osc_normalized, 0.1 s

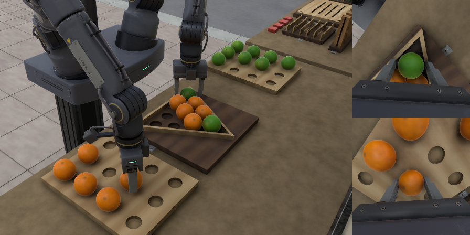R 492 -353 48, 0 0 -100, -77 63 0, 57. L 368 67 50, 0 0 -100, 76 65 0, 70. Base. Camera 952 -806 701, -48 66 -58, 79 61 3

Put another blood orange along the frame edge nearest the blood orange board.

[0.002, 0.000, 0.011, 0.000, 0.000, 0.000, 0.04, 0.002, -0.001, 0.015, 0.000, 0.000, 0.000, -0.27, 0.000, 0.000, 0.000]
